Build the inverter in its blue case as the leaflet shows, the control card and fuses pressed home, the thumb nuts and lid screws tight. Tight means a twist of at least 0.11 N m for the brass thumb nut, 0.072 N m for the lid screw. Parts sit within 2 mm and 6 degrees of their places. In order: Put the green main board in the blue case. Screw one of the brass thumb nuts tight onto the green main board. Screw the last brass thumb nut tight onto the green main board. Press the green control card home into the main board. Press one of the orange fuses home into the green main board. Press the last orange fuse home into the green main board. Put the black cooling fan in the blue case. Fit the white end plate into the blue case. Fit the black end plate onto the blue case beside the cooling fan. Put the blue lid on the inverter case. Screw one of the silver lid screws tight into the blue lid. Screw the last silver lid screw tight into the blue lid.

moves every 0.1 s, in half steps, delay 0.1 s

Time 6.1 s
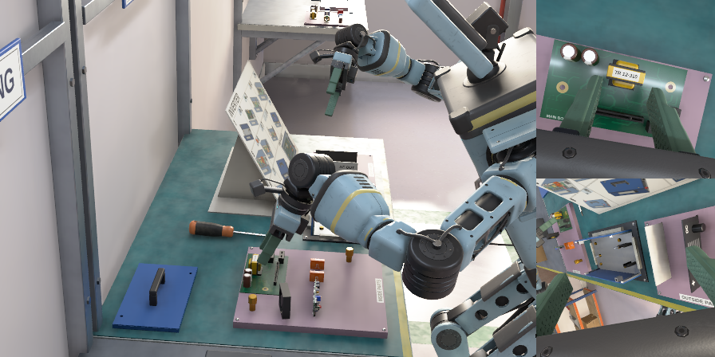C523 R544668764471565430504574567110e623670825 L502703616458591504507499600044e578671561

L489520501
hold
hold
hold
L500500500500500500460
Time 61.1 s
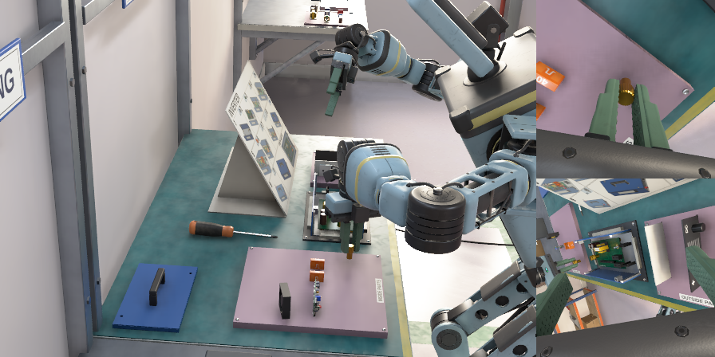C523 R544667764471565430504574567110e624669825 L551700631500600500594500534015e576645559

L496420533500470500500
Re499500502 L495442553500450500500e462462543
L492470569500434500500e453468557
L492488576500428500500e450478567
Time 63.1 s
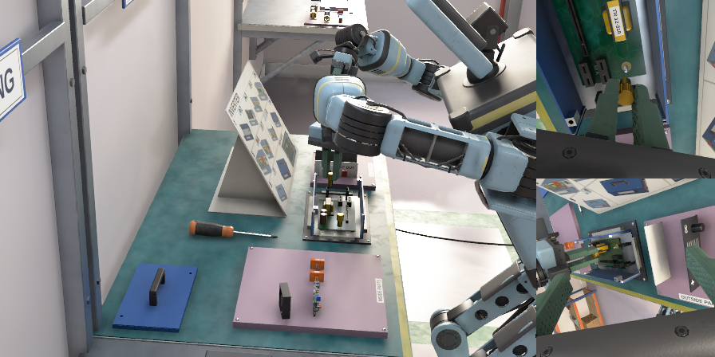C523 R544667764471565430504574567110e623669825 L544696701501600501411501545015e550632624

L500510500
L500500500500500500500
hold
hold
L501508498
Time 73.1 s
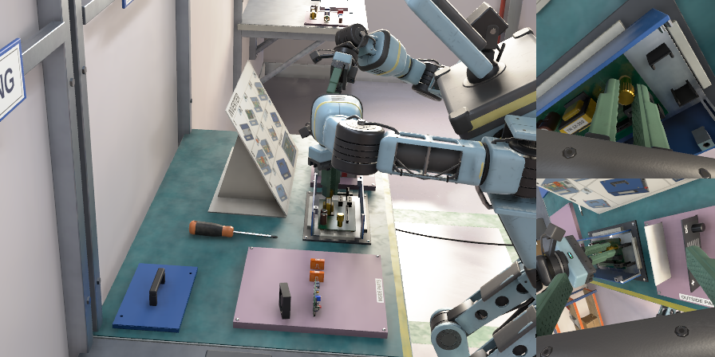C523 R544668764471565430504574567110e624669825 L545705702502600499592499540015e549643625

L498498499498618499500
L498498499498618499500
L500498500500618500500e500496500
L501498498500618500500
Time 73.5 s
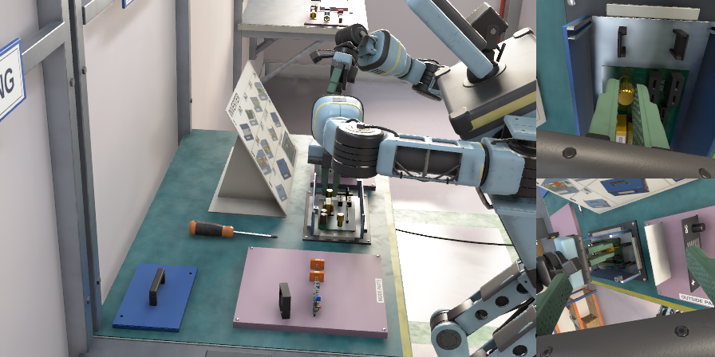C523 R544668764471565430504574567110e623669825 L544705701500600499589500455015e549643625

L500498500498618499500
L500498500498618499500
L500498500500618497500
L500498500500618497500
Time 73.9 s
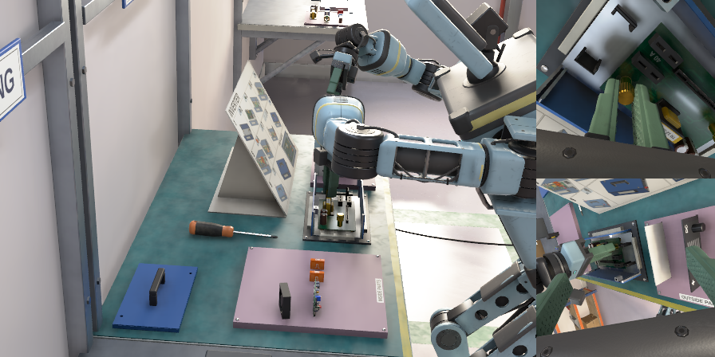C523 R544667764471565430504574567110e623669825 L544705702499600500522500402015e549644625

L500498500498618499500
L500498500500616500500
L500498500500616500500e500498497
L500500500500618500500
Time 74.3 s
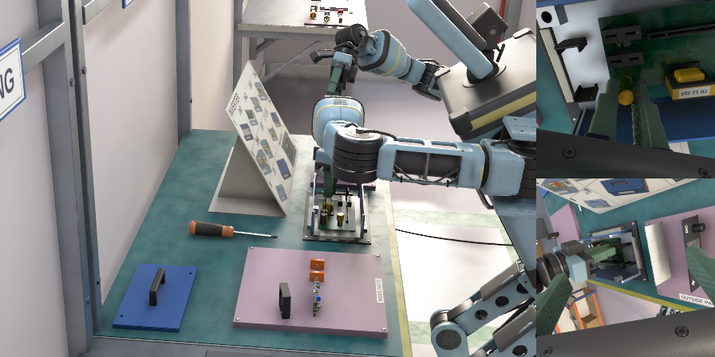C523 R544668764471565430504574567110e623669825 L544705702500600502439501420015e549645624

L500500500498610499500
L502500501498570499500
L502500501500526500500
hold
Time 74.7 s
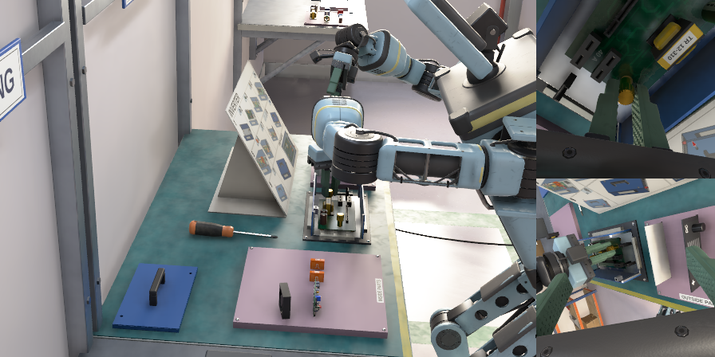C523 R544667764471565430504574567110e623669825 L544705702500600502407501462015e549646624

hold
L500498500500500500510
L500498500500500500509
hold
hold
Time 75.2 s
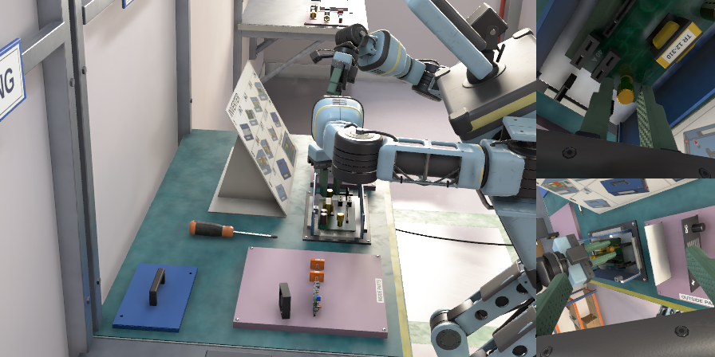C523 R544667764471565430504574567110e623669825 L544705702501600502407501462024e549646624

L500500500500474500500
L498500499500426500500
L498500499500394500500
L498500499500384500500e501490506
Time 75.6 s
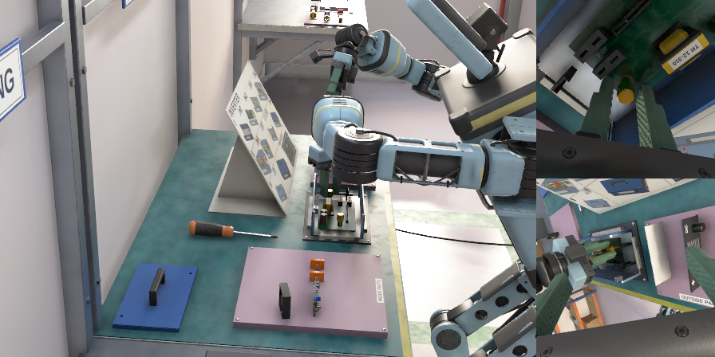C523 R544667764471565430504574567110e623669825 L544705702500600502426501432024e549646624

L500500500500382500500
L500500500499382502500
L500500500499382502500
L500500500502382501500
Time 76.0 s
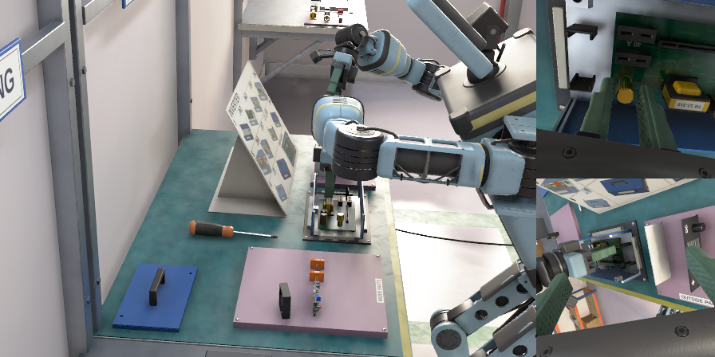C523 R544668764471565430504574567110e623669825 L544705701500600500505500400024e549644625

L501500498502382501500
L501500498500382500500e500494503
L500500500500382500500
L500500500500382500500
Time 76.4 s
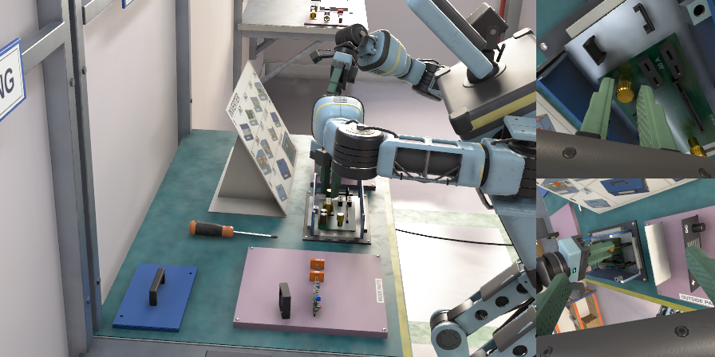C523 R544667764471565430504574567110e623669825 L544705701501600499580499440024e549644625

L500500500500384500500
L500500500499384502500e502488501
L502500501499382502500
L502500501499382502500
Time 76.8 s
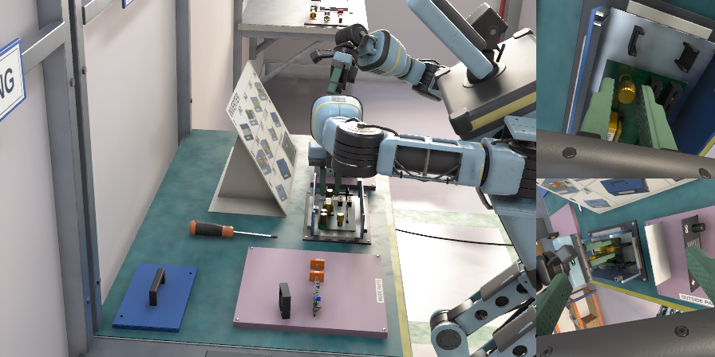C523 R544667764471565430504574567110e624669825 L544705701502600499597499523024e549642626

L500500500500382500500
L500498500502382501500
L500500500502382501500
L500500500500382500500e500488503
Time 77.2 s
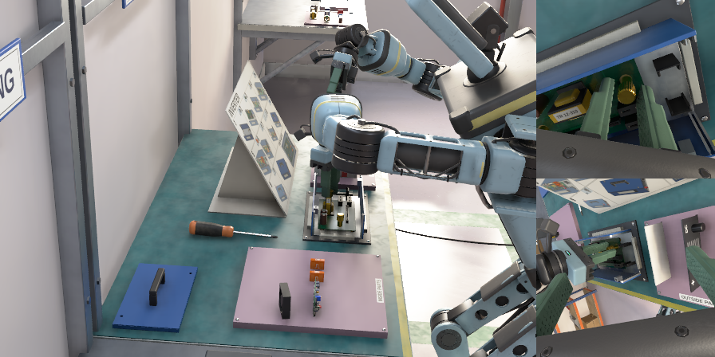C523 R544668764471565430504574567110e624669825 L545705701503600500544499590024e549642625

L499500502500382500500
L499500502499384502500
L500498500500382500500
L500500500500382500500
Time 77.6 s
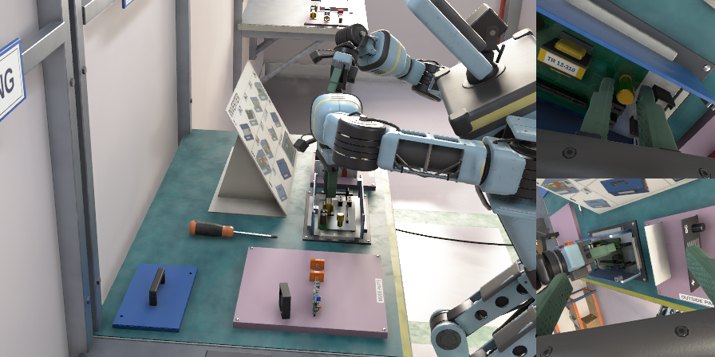C523 R544667764471565430504574567110e623669825 L544705702503600501459500591024e549639625

L500500500500408500477
L500500500500456500500
hold
hold
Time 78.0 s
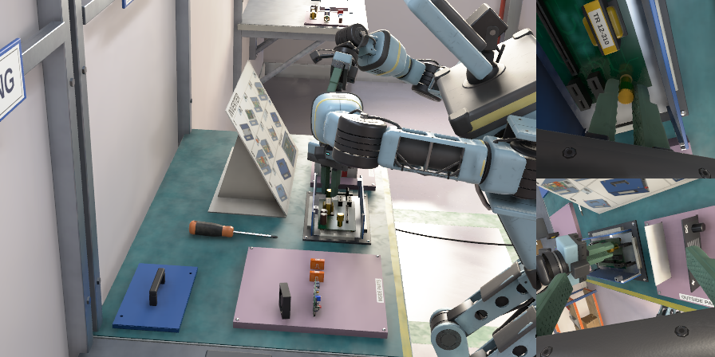C523 R544667764471565430504574567110e623669825 L545705702502600502419501558015e550638625

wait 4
L498502499
hold
hold
L498504499500548500500
L498504499500596500500
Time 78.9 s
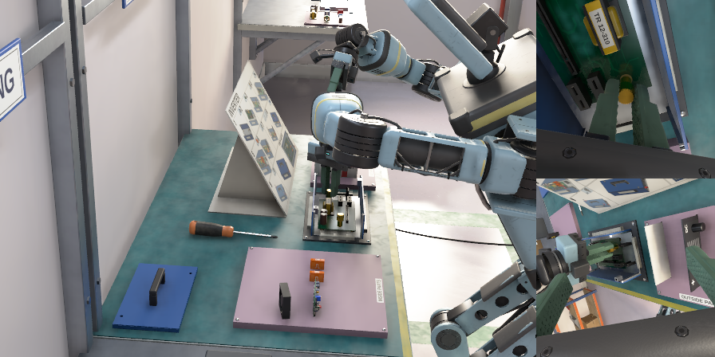C523 R544667764471565430504574567110e623669825 L544705702503600502427501569015e549639625

L500504500500616500500e500506500
L500504500500620500500
L498504499500620500500
L500506497500618500500
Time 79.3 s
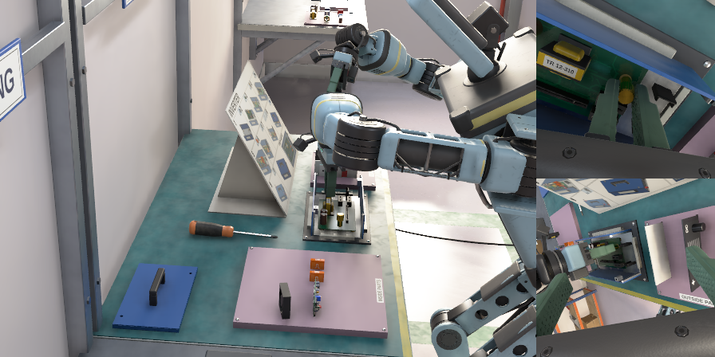C523 R544668764471565430504574567110e624669825 L544705702503600501506499600015e549640625

L500506497498618499500
L500506497498618499500
L500506497500618500500
L500506497500618500500
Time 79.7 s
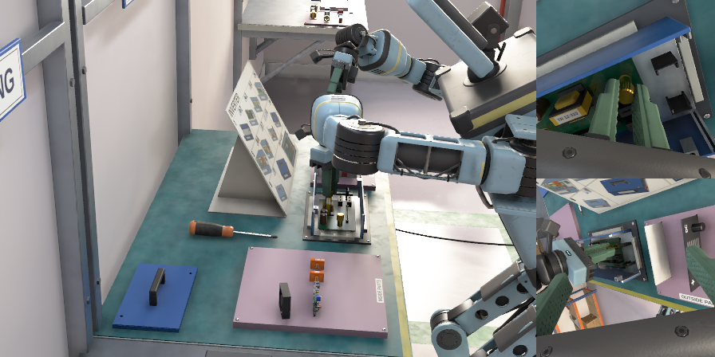C523 R544667764471565430504574567110e624669825 L544705702502600500581499559015e549642625

L500506497498618499500
L498506499498618499500e500500500
L498506499498618499500
L498506499498618499500
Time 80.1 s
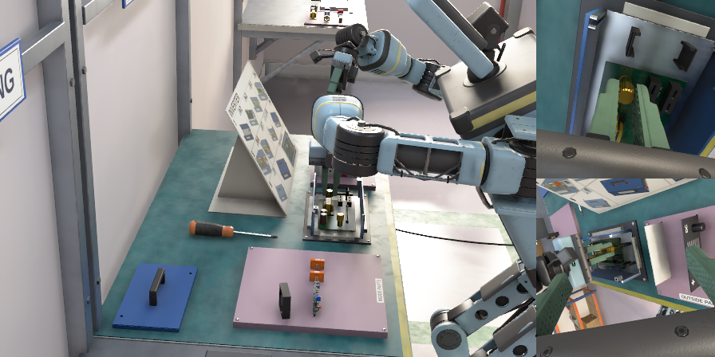C523 R544667764471565430504574567110e623669825 L544705702501600499597499475015e549643626

L498506499498616499500
L498506499500616500500
L498506499500618500500
L498506499498618499500
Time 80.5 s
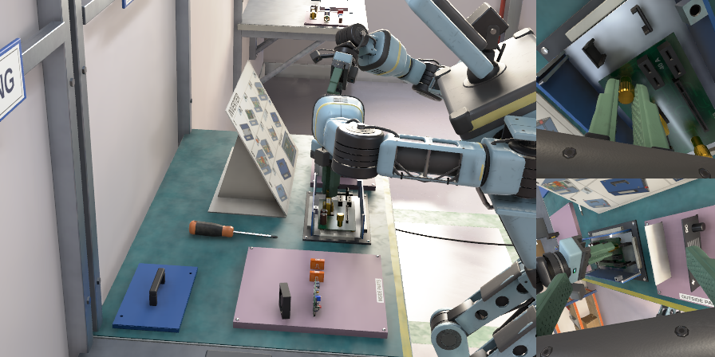C523 R544667764471565430504574567110e623669825 L544705702500600500543500410015e549644625

L498506499498618499500
L498506499498618499500e500500497
L498506499498618499500
L498506499498618499500
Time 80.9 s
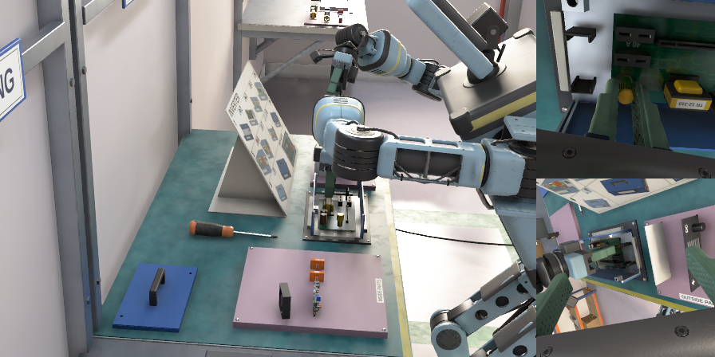C523 R544667764471565430504574567110e623669825 L544705702500600501458501409015e549645624

L500506500498618499500
L500506500498610499500
L500506500500570500500
hold
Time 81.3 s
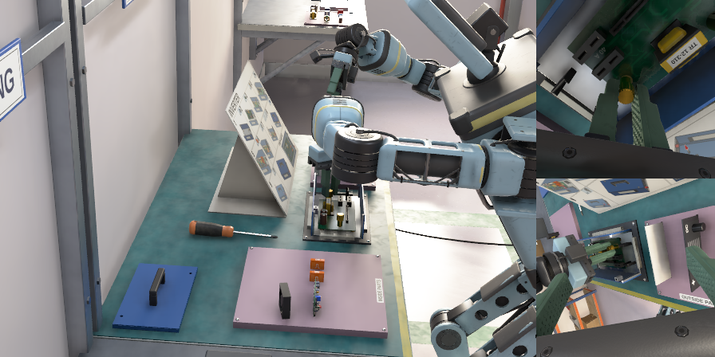C523 R544667764471565430504574567110e623669825 L544705702500600502408501461015e549646624

hold
hold
L500506500500500500510
L500506500500500500509
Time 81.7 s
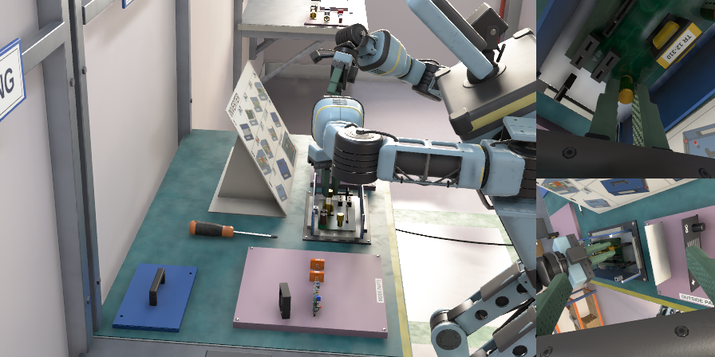C523 R544667764471565430504574567110e623669825 L544705702500600502407501462024e549646624

hold
L500498500
L500498500500474500500
L498498499500426500500
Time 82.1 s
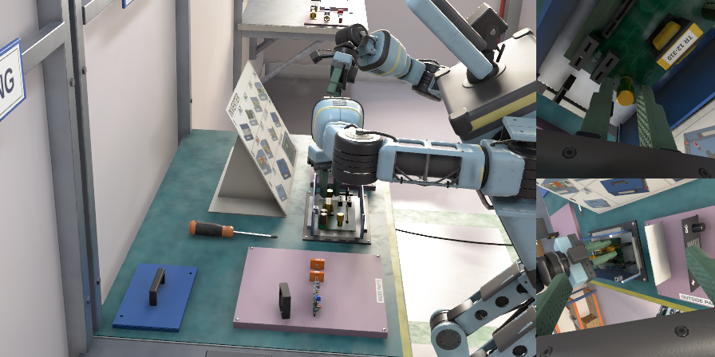C523 R544667764471565430504574567110e623669825 L544706702500600502410501456024e549646624

L500500500500394500500e501490506
L500500500500384500500
L500500500500382500500
L500500500500382500500
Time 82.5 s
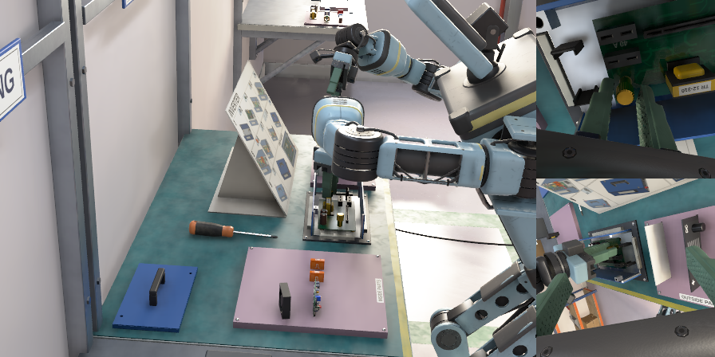C523 R544667764471565430504574567110e623669825 L544706701500600501472501404024e549645624

L500500500500382500500
L500500500499382502500
L500500500499382502500e502488501
L500500500502382501500
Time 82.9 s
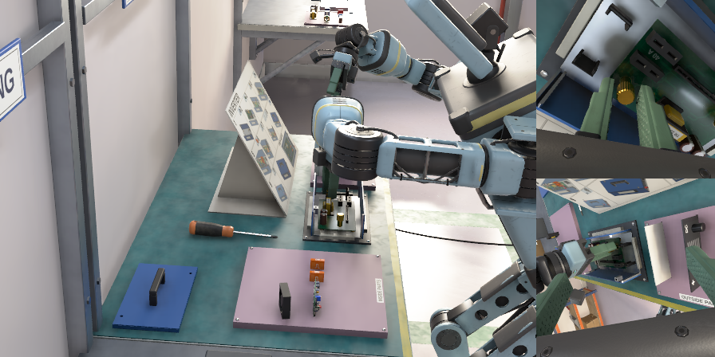C523 R544667764471565430504574567110e623669825 L544706701500600499556499417024e549644625

L500500500502382501500
L501502498500384500500
L500500500500384500500
L500500500500382500500
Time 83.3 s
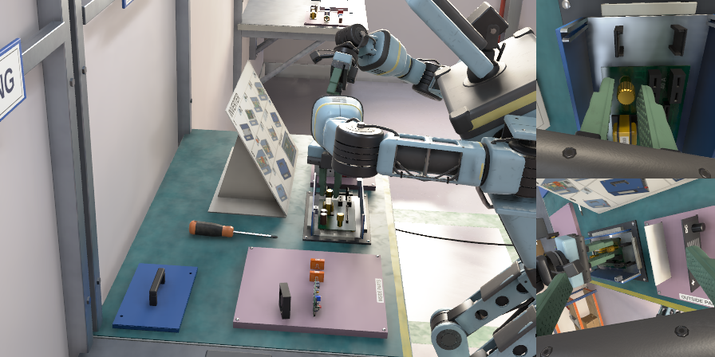C523 R544668764471565430504574567110e624669825 L544706701501600499600499490024e549643625

L502500501500382500500e500492503
L500500500499382502500
L500498500499382502500
L500498500500382500500
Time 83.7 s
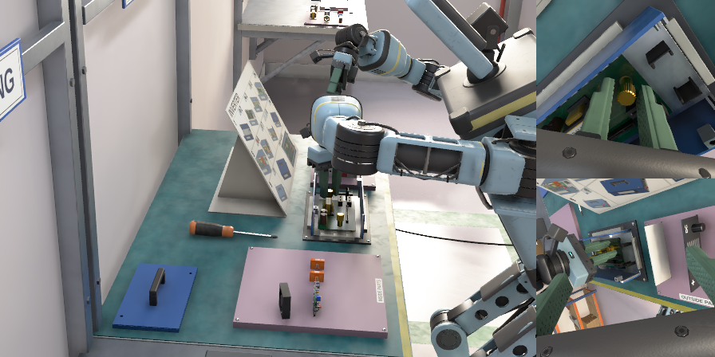C523 R544667764471565430504574567110e623669825 L544706701502600499571499571024e549642626

L500500500500382500500
L500500500499384502500
L500500500499384502500e501486498
L500500500502382501500
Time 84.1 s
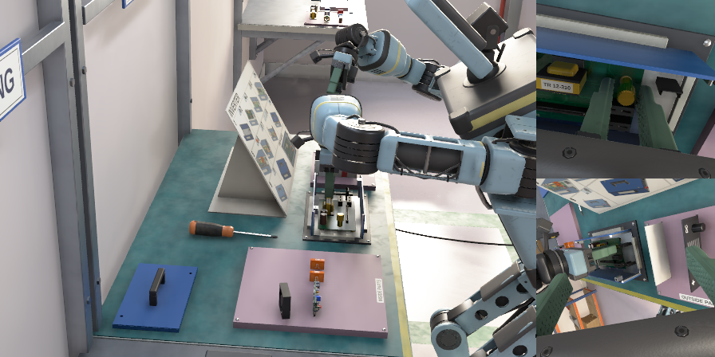C523 R544668764471565430504574567110e623669825 L544706701503600500491500600024e549641625

L500500500502382501500
L500500500500382500500
L500500500500408500477
L500500500500454500500
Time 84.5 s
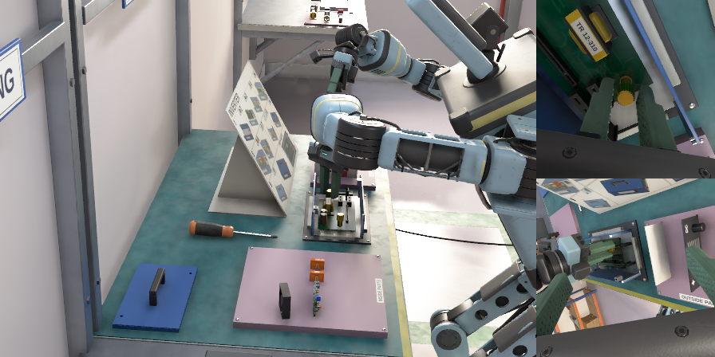C523 R544667764471565430504574567110e623669825 L544705701502600502422500562015e549639624

hold
hold
hold
hold
L500500500500550500500
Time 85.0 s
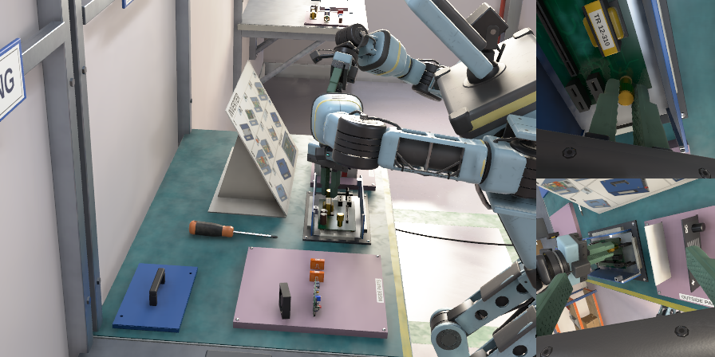C523 R544667764471565430504574567110e623669825 L544705701502600502418500558015e549639624

L500502500498598499500
L500502500498616499500e500502503
L500502500500616500500
L501502498500618500500
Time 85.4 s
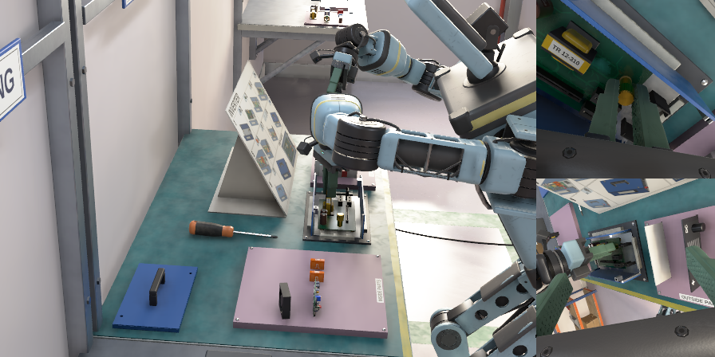C523 R544667764471565430504574567110e623669825 L544706702503600501484500599015e549640625

L501502498498618499500
L501502498498618499500
L501502498498618499500
L501502498498618499500
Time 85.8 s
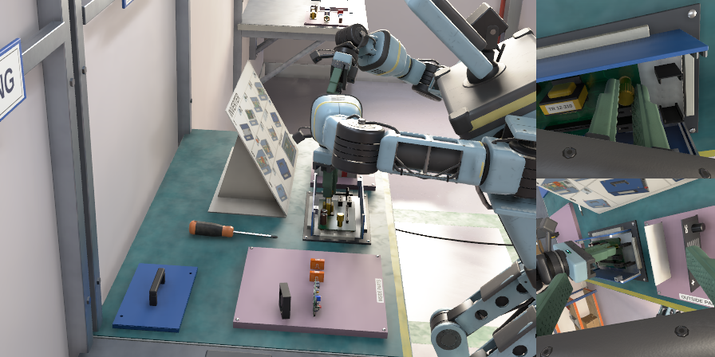C523 R544667764471565430504574567110e623669825 L544706702502600500566499575015e549642625

L500502497498618499500
L500502497498618499500
L500502497498618499500e500500500
L500502497498618499500
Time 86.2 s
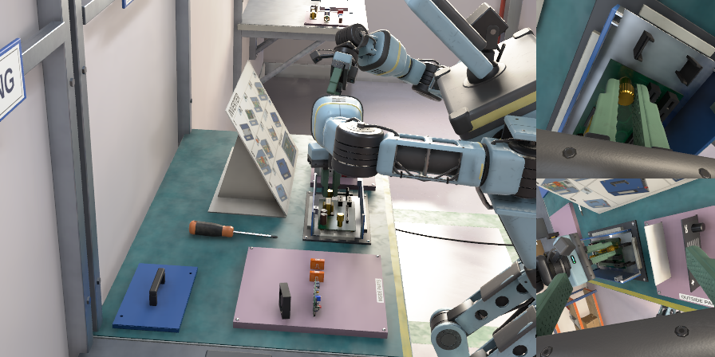C523 R544667764471565430504574567110e623669825 L544706702501600499600499497015e549643626

L498502499498618499500
L498502499498618499500
L498502499498618499500
L498502499498618499500
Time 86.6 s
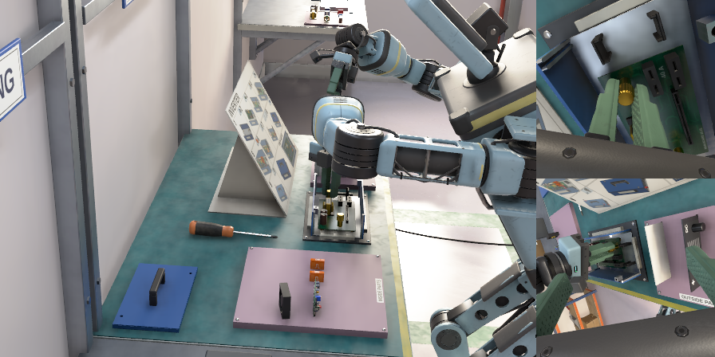C523 R544667764471565430504574567110e623669825 L545706702500600500561500421015e549644625

L498502499498618499500
L498502499498618499500e500498500
L497502500498616499500
L497502500498616499500
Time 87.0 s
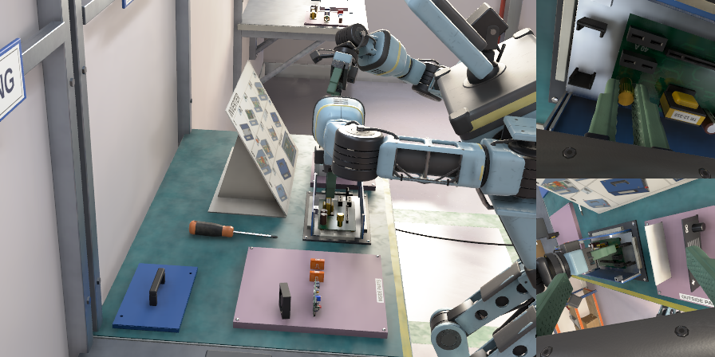C523 R544667764471565430504574567110e623669825 L544706701499600501479501402015e549645624

L497502500501618498500
L497502500501618498500
L499502502500610500500
L499502502500568500500
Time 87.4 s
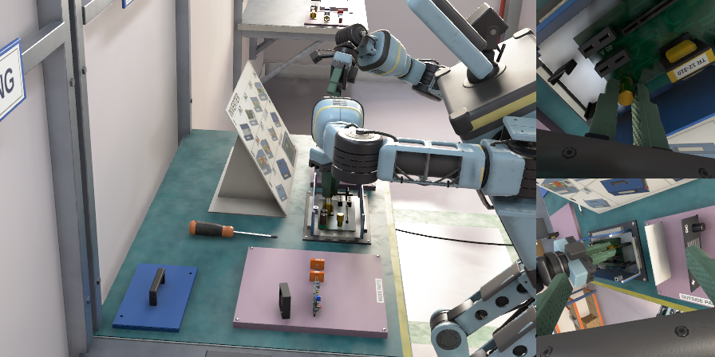C523 R544667764471565430504574567110e623669825 L544706701501600502412501452015e549646624

L499502502500524500500
hold
hold
L499502502500500500510
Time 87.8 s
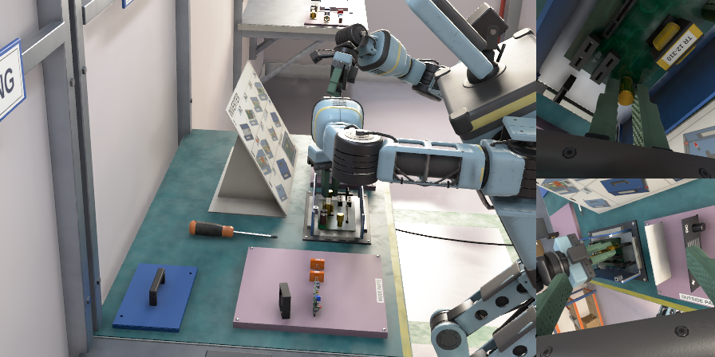C523 R544667764471565430504574567110e623669825 L544706701501600502407501462015e549646624

L499502502500500500509
hold
hold
L500500500500490500500
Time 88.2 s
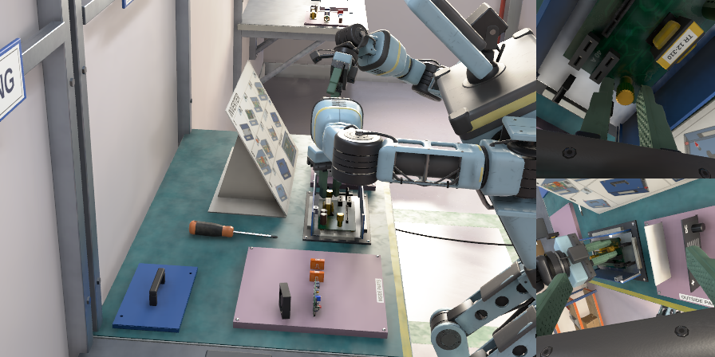C523 R544667764471565430504574567110e623669825 L544706702501600502407501462024e549647624

L500498500500450500500
L498498499500408500500e500490503
L498498499499388502500
L501500498499382502500
